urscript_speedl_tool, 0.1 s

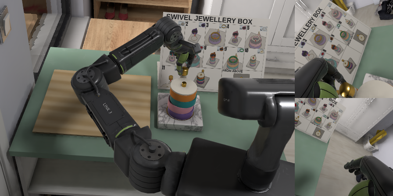R 500 631 771, 0 100 0, 30 0 95, 96, tips 15 -12 123, 21 106 124, 4 106 125, -13 107 122, -28 104 102. L 181 774 1074, -1 100 1, -66 0 -75, 11, tips 15 -29 124, 15 -67 125, 7 -44 66, -10 -41 59, -22 -41 54. Base. Camera 951, 4 65 76, 100 -7 0

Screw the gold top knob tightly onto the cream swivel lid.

speedl(in_tool([0.000, 0.003, 0.001, 0.00, 0.00, 0.00]), a=5) # right
rq_move(0) # right
set_thumb([0.000, 0.000, 0.000]) # right
set_index([0.000, 0.000, 0.000]) # right
set_middle([0.000, 0.000, 0.000]) # right
set_ring([0.000, 0.000, 0.000]) # right
set_little([0.000, 0.000, 0.000]) # right
speedl(in_tool([0.002, 0.001, 0.005, -0.01, 0.02, 1.83]), a=5) # left
rq_move(255) # left
set_thumb([-0.001, -0.013, -0.001]) # left
set_index([0.004, 0.010, 0.000]) # left
set_middle([0.000, 0.000, 0.000]) # left
set_ring([0.000, 0.000, 0.000]) # left
set_little([0.000, 0.000, 0.000]) # left
set_base([0.000, 0.000, 0.00])
